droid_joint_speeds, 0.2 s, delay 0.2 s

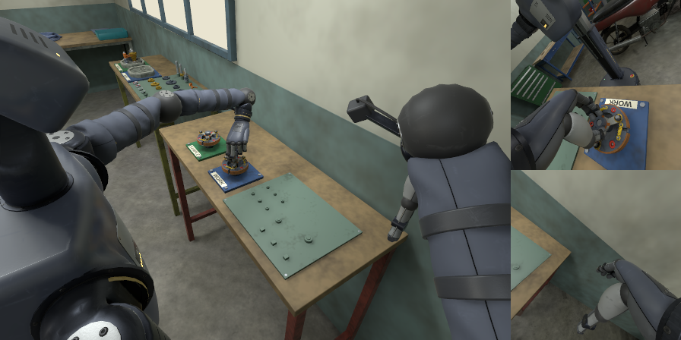R joints 100 60 -62 111 -101 98 -133, 506 -276 355, 0 0 -100, 100 0 0, 96, tips 15 -12 123, 21 106 124, 4 106 125, -13 107 122, -28 104 102. L joints 87 37 -103 35 125 -110 -141, 554 384 81, -2 -3 -100, 76 64 -3, 20, tips 16 -27 124, 24 -63 126, 6 -61 125, -10 -43 56, -22 -42 51. Torso joints 703. Base. Camera 130 -389 672, 45 67 -60, 83 -56 0

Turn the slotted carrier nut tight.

[0.01, 0.00, 0.00, 0.01, 0.00, 0.01, 0.01, 0.00, 0.000, 0.000, 0.000, 0.000, 0.000, 0.000, 0.000, 0.000, 0.000, 0.000, 0.000, 0.000, 0.000, 0.000, 0.000, 0.02, 0.05, 0.00, 0.11, -0.01, 0.05, 0.03, 0.70, 0.001, 0.004, -0.005, 0.000, -0.006, -0.001, 0.000, -0.011, 0.001, 0.000, 0.000, 0.000, 0.000, 0.000, 0.000, 0.000, 0.000, 0.000, 0.00]
